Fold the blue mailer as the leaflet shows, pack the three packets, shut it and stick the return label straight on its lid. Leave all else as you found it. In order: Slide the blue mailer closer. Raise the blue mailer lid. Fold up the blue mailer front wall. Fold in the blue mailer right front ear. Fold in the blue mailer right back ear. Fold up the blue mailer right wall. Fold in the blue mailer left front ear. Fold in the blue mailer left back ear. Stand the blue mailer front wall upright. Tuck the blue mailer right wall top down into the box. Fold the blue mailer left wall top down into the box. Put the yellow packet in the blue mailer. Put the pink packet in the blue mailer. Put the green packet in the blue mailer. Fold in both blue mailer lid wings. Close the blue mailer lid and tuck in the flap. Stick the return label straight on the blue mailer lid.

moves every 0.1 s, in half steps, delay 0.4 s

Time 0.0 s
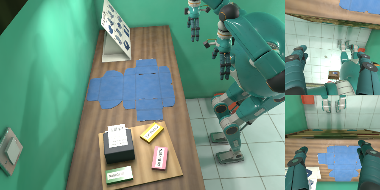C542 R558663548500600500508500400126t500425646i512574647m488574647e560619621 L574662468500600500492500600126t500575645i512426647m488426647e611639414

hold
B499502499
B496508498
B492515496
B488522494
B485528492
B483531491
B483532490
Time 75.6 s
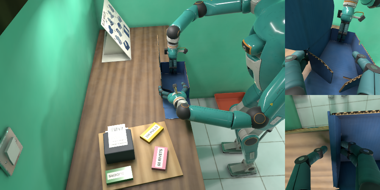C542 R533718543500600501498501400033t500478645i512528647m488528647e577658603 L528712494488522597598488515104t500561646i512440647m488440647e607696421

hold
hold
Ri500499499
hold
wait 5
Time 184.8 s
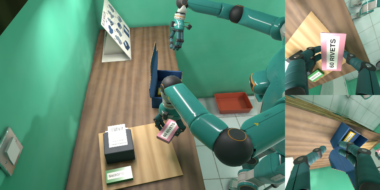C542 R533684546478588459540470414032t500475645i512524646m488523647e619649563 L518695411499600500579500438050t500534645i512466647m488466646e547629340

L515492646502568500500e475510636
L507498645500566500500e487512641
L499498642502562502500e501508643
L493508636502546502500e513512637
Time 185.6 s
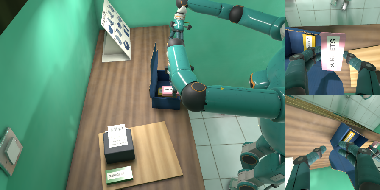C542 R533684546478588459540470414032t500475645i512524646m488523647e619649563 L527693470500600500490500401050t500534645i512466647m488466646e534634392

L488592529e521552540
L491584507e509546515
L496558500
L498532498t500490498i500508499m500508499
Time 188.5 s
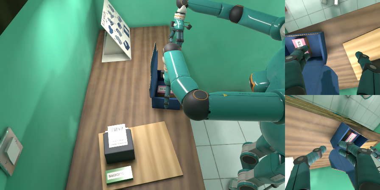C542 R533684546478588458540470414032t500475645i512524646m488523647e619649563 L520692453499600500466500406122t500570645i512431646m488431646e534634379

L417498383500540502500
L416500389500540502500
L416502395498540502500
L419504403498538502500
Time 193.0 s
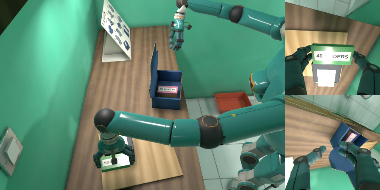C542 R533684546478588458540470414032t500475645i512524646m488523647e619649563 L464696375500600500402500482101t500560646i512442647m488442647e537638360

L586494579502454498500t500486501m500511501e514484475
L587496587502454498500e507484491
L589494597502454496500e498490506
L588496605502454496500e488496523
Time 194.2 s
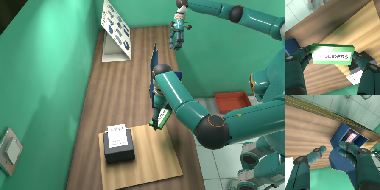C542 R533684546478588459540470414032t500475645i512524646m488523647e619649563 L512694428500600499453499412100t500559646i512442647m488442647e538633358

L516504630e514508628
L506506623e524508624
L497526610e531518617
L490542596e538526605
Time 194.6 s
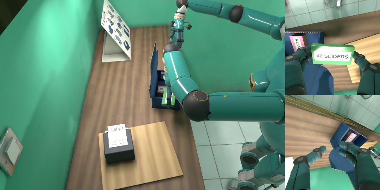C542 R533683546478588459540470414032t500475645i512524646m488523647e619649563 L522693459500600500481500402100t500559646i512442647m488442647e534634385

L489568563e532538573
L490584529e519546538
L493576508e507542515
L496548500t500490501i500508501m500507501
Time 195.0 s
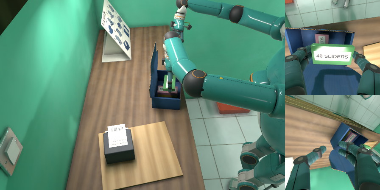C542 R533684546478588459540470414032t500475645i512524646m488523647e619649563 L524696486500600500484500401100t500559646i512442647m488442647e539637413

L498520498500500500500t500496500i500503500m500503500
L498506498t500501500i500499500m500499500
Lt500502500i500498500m500498500
Lt500503500i500497500m500497500
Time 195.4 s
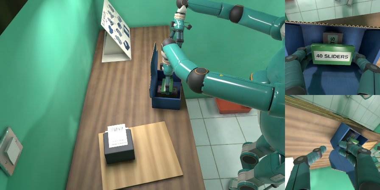C542 R533684546478588458540469414032t500475645i512524646m488523647e619649563 L523711495500600500484500401100t500559646i512442647m488442647e544645424

Lt500504500i500496500m500496500
Lt500508500i500492500m500492500
Lm500494500
Lm500496500
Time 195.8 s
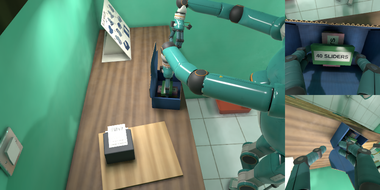C542 R533683546478588459540470414032t500475645i512524646m488523647e619649563 L523714495500600500484500401104t500561646i512440647m488440647e545647424

hold
hold
hold
L500496500
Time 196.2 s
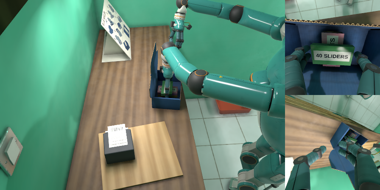C542 R533684546478588458540470414032t500475645i512524646m488523647e619649563 L523714495500600500484500401118t500568646i512433647m488433647e545647424

L500472500
L500444498
L503424488500502502500
R498500500502498500500 L508420475502508502500t500496500i500503500m500502500
R478496498511480509500t500501500i500499500 L506426448503526508500t500487500i500512500m500511500e468452427
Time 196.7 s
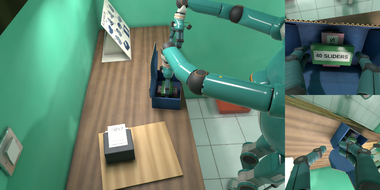C542 R533684546478588458540470414032t500475645i512524646m488523647e619649563 L523714495500600500484500401121t500570646i512431647m488432647e545647424

R456490497523458518500 L506438422505548514500i500512500e462454397
R440484493528448522500 L498450398507560517500t500491500i500511500m500510500e464466369
R430482494532444525500 L489460381507562519500t500495500i500511500m500510500e476476352
R432484495532444525500 L476470376507564519500t500496500i500512500m500510500e488486347
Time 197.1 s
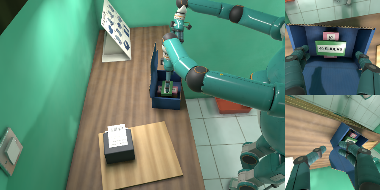C542 R533684546478588459541470414032t500475645i512524646m488523647e619649563 L523699493499600500481500402120t500569646i512432647m488432647e542639419

R440484497532446525500 L459472378507564519500t500495500i500512500m500510500e504488350
R462494499523464516500 L440480397507562519500t500494500i500512500m500510500e514496371
R484492499509486507500 L424476424507562519500t500492500i500512500m500511500
L417484461507564519500t500492500i500512500m500511500
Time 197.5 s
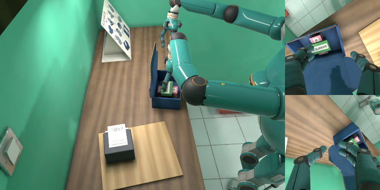C542 R521681545477592468572494431030t500476645i512523646m488523647e607644555 L523688472488599508444500417094t500556646i512446647m488445647e535631392

L414486497507562519500t500491500i500512500m500512500
L439492509505542514500t500492500i500512500m500512500
R500500502 L477498506t500492500i500505500m500513500
Lt500489500i500505500m500506500
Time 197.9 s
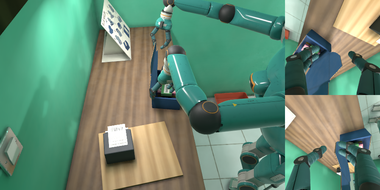C542 R512679545473593476588513454030t500476645i512523646m488523647e600640548 L510682450482596521412494452074t500550646i512460647m488457647e537630364

L502498500500500502500t500488500i500504500m500506500
L500500500t500487500
Lt500495499i500506499m500507499
Lt500497500i500501500m500501500
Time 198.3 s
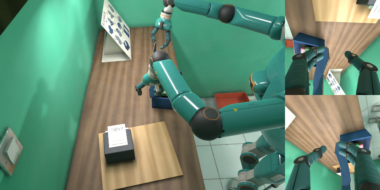C542 R512679545473593477587513453030t500476645i512523646m488523647e600641548 L498681450482593531403487481051t500540646i512473647m488471647e537632363

R499502490502500498500 L499502510494502494500t500498500
R493506465510502497500 L497506536484508477500t500497500m500498500
R486510445519502489500t500505500i500495500m500495500 L500510556474512468500t500494500i500505500m500506500
R483514438522500480500 L505514565472510478500t500494500
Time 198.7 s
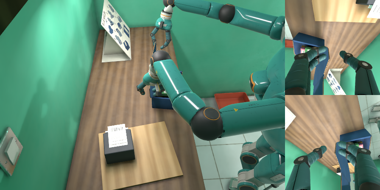C542 R512679545473593476587513453030t500476645i512523646m488523647e600641548 L498681450481593531403487481032t500527646i512477647m488477647e537632363

R488510447518498475500t500505500m500495500 L508512553477504492500t500494500
R501504468509502483500t500505500i500495500m500495500 L510506527486498499500t500494500i500505500m500506500
R507500491503506490500t500505500i500495500m500495500 L509500507496492502500t500494500i500505500m500506500
R510500499498508494500t500505500m500495500 L510500501500490502500t500494500i500505500m500506500
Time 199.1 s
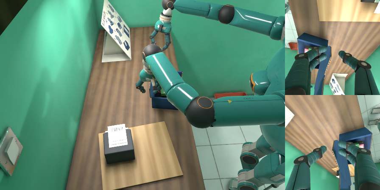C542 R511680539477596484588513454029t500477645i512522646m488523647e598640545 L498682457496598521401499486029t500524646i512478647m488478647e534633378

R508500497498508496500t500505500i500495500m500495500 L508500501500490500500t500494500i500505500m500506500e501492492
R506500496498508494500t500505500i500495500m500495500 L508500501500490500500t500494500i500505500m500506500
R508500497498508494500t500505500i500495500m500495500 L508498501500490500500t500499500i500505500m500506500
R508498497498508494500t500499500i500495500m500495500 L508500501500490500500i500505500m500501499
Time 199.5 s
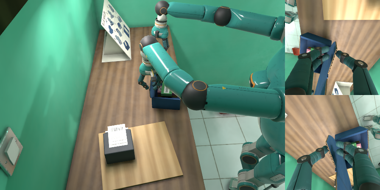C542 R511682532490599492588506453016t500483645i512516646m488517647e591637535 L500683463500599510401501486014t500516646i512485647m488486647e534632391

R510500495498520496500i500495500m500495500 L512500503500476500500t500500499i500505500
R515500487500552498500i500495500m500499499 L517500507500444500500t500493498i500502499m500506498
R520500481500582500500t500507498i500498499m500497499 L525500514500418498500t500482492i500509495m500514494
R518498475500596500500t500520492i500491495m500490495e520508528 L526498522500406498500t500472485i500515491m500522490e503486516
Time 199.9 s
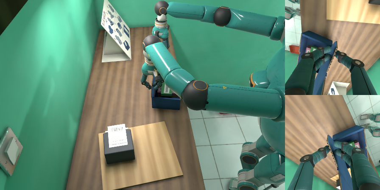C542 R512682531493599492585501448006t500488646i512511647m488511647e590637535 L502683464499600510402501478005t500512647i512490647m488490648e534631390

R512498469500602500500t500530485i500485491m500482491e511502515 L524496528500398498500t500470482i500517490m500526487e506482529
R505498462500608500500t500530482i500483490m500479489 L520496532500392498500i500514492e507486541
R501500462500608502500t500527484i500485492m500479489 L515500533500392500500t500473484m500523488e508492547
R508504471501574514500m500480490 L518506522505426512500e504490520
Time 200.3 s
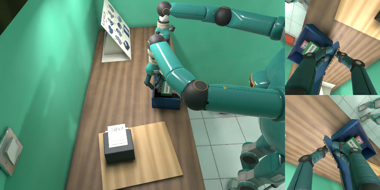C542 R516682529492599494561500421007t500484647i512506646m488509647e593640539 L505683465495600508417500444003t500513646i512495645m488490648e534630390

R524512482504530528500t500526485 L530512506506470527500
R535516491505506537500m500482491 L537518495507494537500
R537522493505500541500 L539522493507498541500
R539530493508498549500 L543530493506498547500
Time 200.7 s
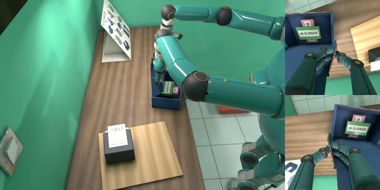C542 R518682522490599501487500401000t500490645i512502644m488506646e594640541 L509683471490600501481499402000t500510645i512498643m488493647e536627398

R543540493510498557500 L547542494508500555500
R541552493509498563500 L545552494509500561500
R537556495511498563500 L539556493509500561500
R528558496511500559500 L531556494509500559500
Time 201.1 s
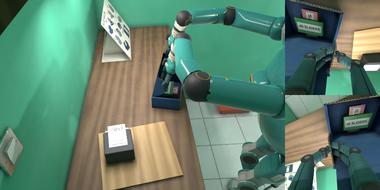C542 R524685520466594507473498404000t500490645i512502644m488506646e606647554 L516686471465594504494502400000t500510645i512498644m488493647e536625393

R520556498510500555500t500525485i500483490m500481490 L522554496508498555500
R514540499509496539500 L514538497503500538500e514542555
R504516502511494515500 L504514496495504516500i500517491m500521489e508506525
R496494506511492491500 L494490496489508493500
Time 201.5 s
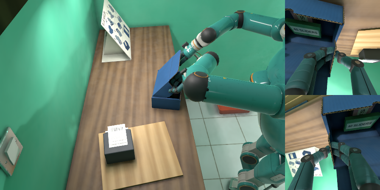C542 R532693518429569513476494403000t500491645i512503644m488506646e626659565 L524696469429569510492506401000t500509645i512497644m488493647e536630399

R489478509508492473500t500522488i500484492m500484492 L490474495484508477500
R485468511505494464500t500523486i500482490m500483491 L484464495484506469500
R485470511501496464500i500481490 L482466497489504467500t500476486m500519490
R487476509500498472500t500511495i500490496m500492497 L486472497492502475500t500488494i500510496m500510496
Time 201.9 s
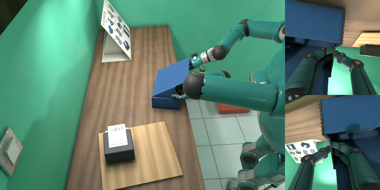C542 R535700518413546514480493402000t500491645i512504644m488506646e636671565 L527702469413547514488506401000t500509645i512497644m488494646e538638410

R493484508499500484500t500499500i500499500m500500501 L492480497495500486500t500501500i500501500m500500501
R497492508501500492500t500498500i500501500m500502500 L494488498497500492500t500502500i500499500m500499500
R497492508500500494500t500497500i500502500m500503500 L494490498498500494500t500503500i500498500m500498500
R498494506501500492500t500496500i500502499m500503499 L494492498498500494500t500504500i500498499m500497499
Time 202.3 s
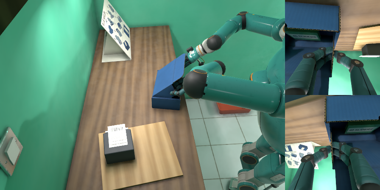C542 R533695518424564511485500401000t500491644i512505644m488506646e629659566 L525697469425565513483500401000t500508645i512495645m488494647e536629401

R498494504501500492500t500491500i500508499m500510499 L496492500498500494500t500509500i500492500m500490499
R514494499t500483500i500520500m500520499 L514492497t500516500i500480500m500481498
R541492495t500481501i500526501m500523500 L541492493500500498500t500523500i500473501m500475499
R559498493t500485501i500518502m500516501 L559500489t500527500i500471501m500473500e505494516
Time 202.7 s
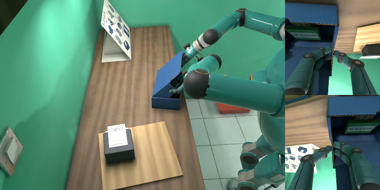C542 R532693519430571510486501401002t500489645i512508646m488509647e626655566 L524695469430571512482499402002t500511645i512492646m488491648e536626398

R563506493500498500500 L563508487498502500500t500528500i500472501m500473500
R551498510 L546508478t500528500i500472500m500473500
R535474535498502498500 L517504463i500479500m500478500
R515444543484518499500 L502504454507490487500t500513500
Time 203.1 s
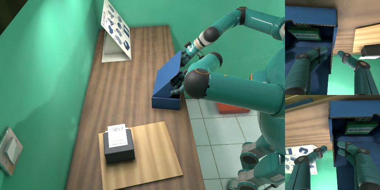C542 R536691519432573511486501401034t500474645i512524646m488525646e628653567 L528693468433573511482499402033t500526645i512476646m488475646e536625398

R497422538466538499500 L500510450521478468500
R482408523456550499500 L500514448532470452500
R469400506452552498500e457464489 L500518448536466447500
R457404485452552498500e431470479 L496518452536464447500e514516373
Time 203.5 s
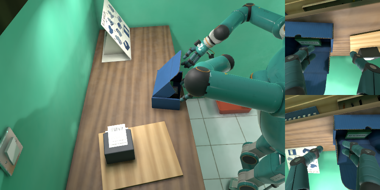C542 R547689522433573510486501401050t500466646i512533647m488533647e638649571 L537694463433573512481498402098t500558646i512443647m488443647e536625398

R449412464452554498500e410478465 L492518453536464445500i500499500e526512374
R444428445454554498500e401480452 L483516457536464447500
R443450433454552498500 L477522460536466447500
R446464425454552498500 L470520472538466447500
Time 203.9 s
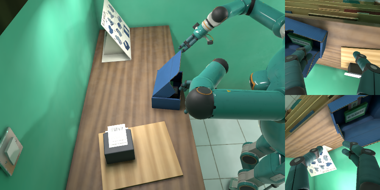C542 R544670527437577509454473415050t500466646i512533647m488533647e636641570 L538697452455588517505521402109t500564646i512438647m488437647e535629375

R450482424452554498500 L463522483538464445500
R456496426454554500500 L456520497538464445500
R461508431454554500500 L451518508536464447500
R469516431462542501500 L454516518536464447500
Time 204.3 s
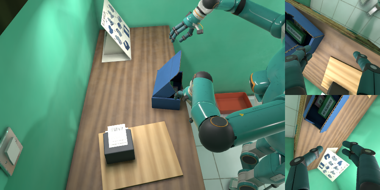C542 R533654516442581505427450454050t500466646i512533647m488533647e616637561 L536702443486593534543536417110t500564646i512438647m488437647e542632350

R475522430478524500500 L458514529538464447500
R479526430490510501500 L459508535538464447500
R483528430 L461504539536464447500
R490522449 L463502541536464449500
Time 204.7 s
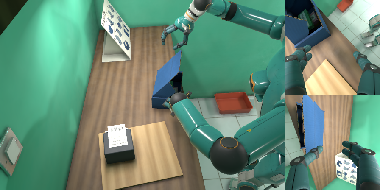C542 R523653499445583499417445505050t500466646i512533647m488533647e601639549 L528706442510581558577531444110t500564646i512437647m488437647e547639340

R496510478500500500500 L464500543536466451500e513596519
L467502540525476464500e512590525
Re502492504 L469508534511488483500e503562534
L478506524e498530530
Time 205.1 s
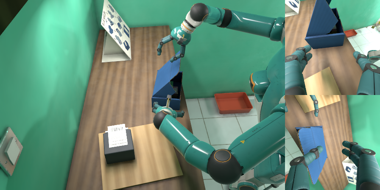C542 R518658484444583497418446521050t500466646i512533647m488533647e593643539 L519707450519555581596506473110t500564646i512437647m488437647e547654341

L491502511
L498502502
hold
hold
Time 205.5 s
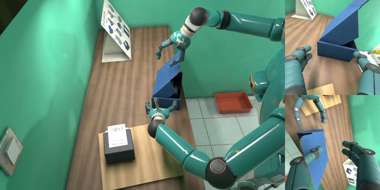C542 R518660481444583497418446521050t500466646i512533647m488533647e592643537 L511708459515535593598483490110t500564646i512437647m488437647e548671347

L506500521500502500500
L514500551500504500500
L514500557
L511500541
